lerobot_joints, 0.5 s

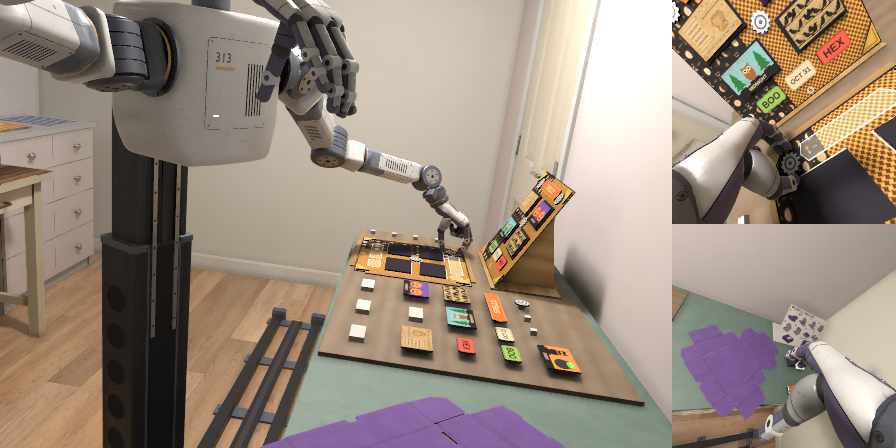R joints 108 66 -76 122 -98 91 -125, 478 -261 478, 0 0 -100, 100 0 0, 96, tips 15 -12 123, 21 106 124, 4 106 125, -13 107 122, -28 104 102. L joints -24 51 39 56 77 -46 -36, 282 783 32, 0 0 -100, -90 -44 0, 37, tips 15 -21 125, 24 -73 126, 6 -73 126, -10 -40 66, -21 -39 59. Torso joints 799. Base. Camera 884 -794 517, -52 81 -26, 82 56 10
{"right_j1.pos": 107.7, "right_j2.pos": 65.9, "right_j3.pos": -75.8, "right_j4.pos": 122.3, "right_j5.pos": -98.4, "right_j6.pos": 91.2, "right_j7.pos": -124.6, "right_grip.pos": 100, "right_thumb_x.pos": 15.0, "right_thumb_y.pos": -12.1, "right_thumb_z.pos": 123.1, "right_index_x.pos": 21.1, "right_index_y.pos": 105.7, "right_index_z.pos": 124.2, "right_middle_x.pos": 4.0, "right_middle_y.pos": 106.3, "right_middle_z.pos": 125.3, "right_ring_x.pos": -12.5, "right_ring_y.pos": 106.7, "right_ring_z.pos": 121.6, "right_little_x.pos": -28.1, "right_little_y.pos": 104.4, "right_little_z.pos": 102.2, "left_j1.pos": -24.0, "left_j2.pos": 51.1, "left_j3.pos": 39.1, "left_j4.pos": 55.9, "left_j5.pos": 76.8, "left_j6.pos": -45.6, "left_j7.pos": -35.8, "left_grip.pos": 38, "left_thumb_x.pos": 15.1, "left_thumb_y.pos": -21.0, "left_thumb_z.pos": 124.8, "left_index_x.pos": 23.7, "left_index_y.pos": -72.6, "left_index_z.pos": 125.7, "left_middle_x.pos": 6.2, "left_middle_y.pos": -72.9, "left_middle_z.pos": 125.8, "left_ring_x.pos": -9.7, "left_ring_y.pos": -40.0, "left_ring_z.pos": 65.7, "left_little_x.pos": -21.5, "left_little_y.pos": -39.0, "left_little_z.pos": 59.2, "t1.pos": 798.5, "forward.pos": 0.0, "left.pos": 0.0, "turn_left.pos": 0.0}

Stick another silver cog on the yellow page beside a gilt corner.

{"right_j1.pos": 107.7, "right_j2.pos": 65.9, "right_j3.pos": -75.8, "right_j4.pos": 122.3, "right_j5.pos": -98.4, "right_j6.pos": 91.2, "right_j7.pos": -124.6, "right_grip.pos": 100, "right_thumb_x.pos": 14.9, "right_thumb_y.pos": -12.0, "right_thumb_z.pos": 123.1, "right_index_x.pos": 21.1, "right_index_y.pos": 105.6, "right_index_z.pos": 124.2, "right_middle_x.pos": 3.9, "right_middle_y.pos": 106.3, "right_middle_z.pos": 125.3, "right_ring_x.pos": -12.6, "right_ring_y.pos": 106.7, "right_ring_z.pos": 121.6, "right_little_x.pos": -28.2, "right_little_y.pos": 104.3, "right_little_z.pos": 102.2, "left_j1.pos": -18.4, "left_j2.pos": 50.2, "left_j3.pos": 39.8, "left_j4.pos": 51.3, "left_j5.pos": 80.2, "left_j6.pos": -42.8, "left_j7.pos": -44.2, "left_grip.pos": 38, "left_thumb_x.pos": 15.1, "left_thumb_y.pos": -21.4, "left_thumb_z.pos": 124.8, "left_index_x.pos": 23.6, "left_index_y.pos": -72.7, "left_index_z.pos": 125.7, "left_middle_x.pos": 6.1, "left_middle_y.pos": -73.4, "left_middle_z.pos": 125.9, "left_ring_x.pos": -9.8, "left_ring_y.pos": -40.1, "left_ring_z.pos": 65.4, "left_little_x.pos": -21.5, "left_little_y.pos": -39.0, "left_little_z.pos": 59.0, "t1.pos": 798.5, "forward.pos": 0.0, "left.pos": 0.2, "turn_left.pos": 0.0}
